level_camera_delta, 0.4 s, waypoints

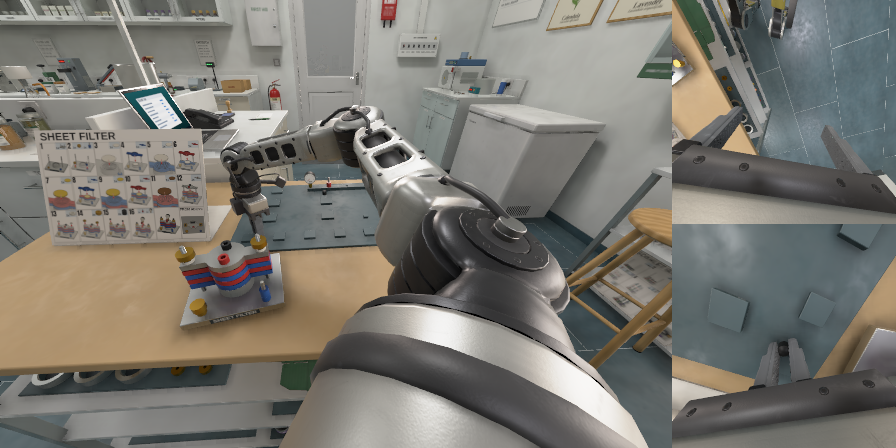R -219 387 499, 0 100 0, 64 0 -76, 14. L -429 39 -113, 0 100 0, -47 0 -88, 110. Base. Head -62 36. Camera 1210, 0 59 81, 100 0 0

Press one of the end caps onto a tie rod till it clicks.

R500490499500496500486 B500500500
